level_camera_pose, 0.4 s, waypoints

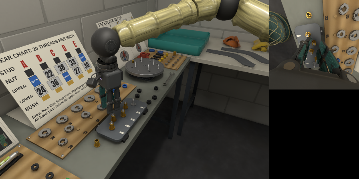R -83 408 542, 0 100 0, -59 0 80, 29. Camera 509, 1 53 85, 100 -1 0
R479602385500600500441500580029

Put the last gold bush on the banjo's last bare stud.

R468606366500600500452500588029
